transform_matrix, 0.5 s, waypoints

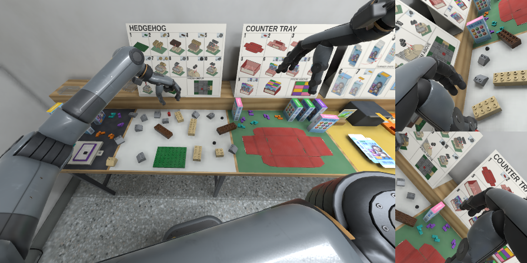R 400 -378 306, 0 0 -100, 100 1 0, 96, tips 17 -13 122, 29 106 123, 6 107 125, -18 107 121. L 640 -19 120, -6 -8 -99, -24 97 -6, 50, tips 17 -14 124, 27 -80 125, 6 -80 124, -13 -40 67. Head -14 51. Camera 124 -19 498, 61 -15 -77, -24 -97 0
right matrix: -0.010 1.000 -0.004 0.400 1.000 0.010 0.002 -0.378 0.002 -0.004 -1.000 0.306; gripper: 0.096; thumb: 0.017 -0.013 0.122; index: 0.029 0.106 0.123; middle: 0.006 0.107 0.125; ring: -0.018 0.107 0.121
left matrix: -0.969 -0.239 -0.063 0.640 -0.234 0.969 -0.080 -0.019 0.080 -0.063 -0.995 0.120; gripper: 0.050; thumb: 0.017 -0.014 0.124; index: 0.027 -0.080 0.125; middle: 0.006 -0.080 0.124; ring: -0.013 -0.040 0.067
head: -0.246 0.884

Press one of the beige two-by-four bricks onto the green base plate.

right matrix: -0.010 1.000 -0.004 0.400 1.000 0.010 0.003 -0.377 0.003 -0.004 -1.000 0.306
left matrix: -0.984 -0.175 -0.001 0.645 -0.175 0.984 0.002 -0.039 0.001 0.002 -1.000 0.117; gripper: 0.049; thumb: 0.017 -0.013 0.124; index: 0.026 -0.080 0.125; middle: 0.006 -0.080 0.125; ring: -0.013 -0.041 0.067
